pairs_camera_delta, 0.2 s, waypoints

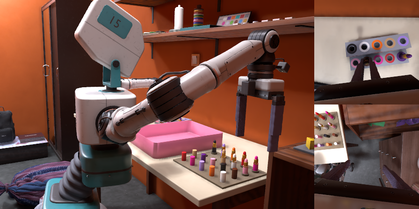R 266 94 749, -2 98 17, 30 17 -94, 128. L 52 88 1881, 23 89 39, 68 14 -72, 18. Base. Camera 463, 2 -98 -17

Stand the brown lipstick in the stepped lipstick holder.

R: position x=+0 y=+0 z=+0 | L: position x=+0 y=+6 z=+1 rotation rx=+0.0 ry=+0.1 rz=+0.0 grip=-18 | base forward=+0 left=+0 turn_left=+0.0
